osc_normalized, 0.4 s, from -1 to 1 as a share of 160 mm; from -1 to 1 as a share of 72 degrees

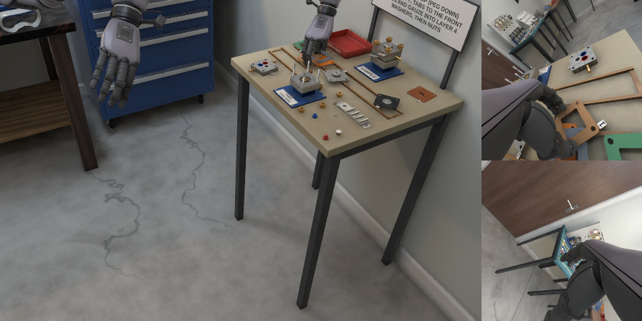R 339 -368 261, -13 -48 -87, 90 -42 10, 96, tips 15 -12 123, 26 105 124, 5 106 125, -16 106 122, -40 102 103. L 271 427 27, 3 5 -100, -26 96 5, 53, tips 15 -14 124, 24 -80 125, 5 -83 125, -11 -40 61, -27 -38 55. Base. Camera 1108 -761 797, -52 53 -66, 70 72 3

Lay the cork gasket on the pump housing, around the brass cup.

[0.000, 0.000, 0.000, 0.000, 0.000, 0.000, -1.00, 0.000, 0.000, 0.000, 0.000, 0.000, 0.000, 0.000, 0.000, 0.000, 0.000, 0.000, 0.000, 0.000, 0.000, 0.000, 0.017, -0.020, 0.260, 0.000, 0.000, 0.014, 0.22, 0.000, -0.026, -0.006, 0.000, 0.018, -0.004, 0.000, 0.016, -0.005, 0.000, -0.007, -0.015, 0.000, -0.006, -0.015, 0.000, 0.000, 0.000]
